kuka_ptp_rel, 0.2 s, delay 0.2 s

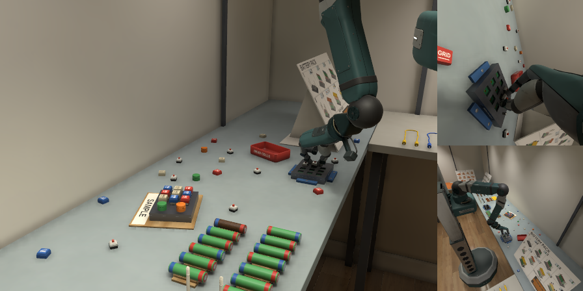R joints 37 82 125 -78 -45, 354 -235 36, 3 -55 -83, 100 -4 7, 3, tips 15 33 125, 16 59 126, 6 44 71. Torso joints 848. Base. Camera 163 833 426, 39 -87 -31, -91 -41 1

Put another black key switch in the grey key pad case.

GRIP(10.3)
SET_thumb({thumb_x 0.0, thumb_y -1.4, thumb_z 0.0})
SET_index({index_x -1.0, index_y 2.2, index_z -0.1})
